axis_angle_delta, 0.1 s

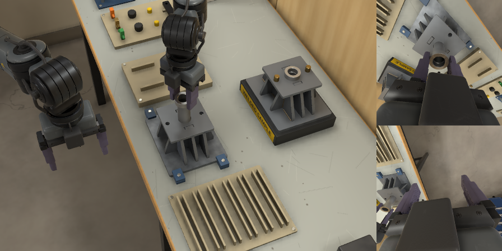R 355 -103 246, 0 0 -100, 0 -100 0, 94. L 221 174 158, -1 1 -100, -87 -50 0, 41. Base. Camera 990 -113 1070, -59 23 -78, 37 93 -1

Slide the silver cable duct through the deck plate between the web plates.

right position: 0.0 0.1 0.0
left position: 0.0 0.2 -2.5; rotation: 0.19 -0.03 -0.98 0.3; gripper: 3.1
base: 0.0 0.0 0.0
